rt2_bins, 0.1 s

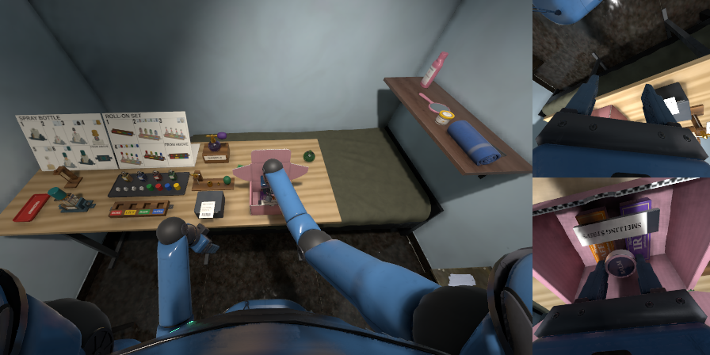R 627 -40 72, 20 0 -98, -1 100 0, 46. L 364 208 133, 20 -17 -97, 64 77 0, 70. Base. Head -2 52. Camera 105 -2 854, 61 -2 -79, -3 -100 0

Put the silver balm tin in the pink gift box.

0 128 128 123 128 128 128 158 128 128 128 128 128 128 65 128 128 128 128 128
